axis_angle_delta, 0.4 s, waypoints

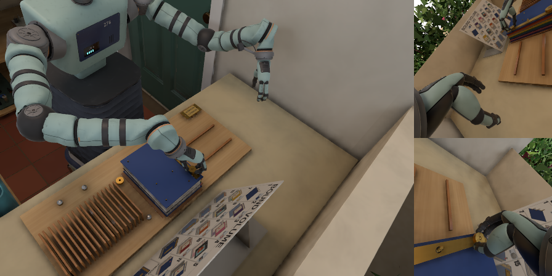R 662 -145 99, 0 0 -100, 85 53 0, 15, tips 10 25 104, 21 52 105, 5 54 105. L 667 228 168, 0 0 -100, -73 68 0, 60, tips 13 -3 104, 18 -76 105, 4 -76 105. Base. Camera 913 -549 858, -29 55 -78, 81 58 10

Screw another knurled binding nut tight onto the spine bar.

right position: 0.1 -0.1 0.1; rotation: 0.02 0.02 -1.00 9.5; gripper: 0.0; thumb: 0.8 2.2 -0.9; index: -0.3 -1.0 -0.4; middle: 0.0 -1.1 -0.5
left position: 0.0 -0.1 0.0; rotation: 0.76 -0.05 0.65 0.3; gripper: 6.0; thumb: 0.0 -0.1 0.0; index: 0.0 0.0 0.0; middle: 0.0 0.0 0.0
base: 0.0 0.0 0.0
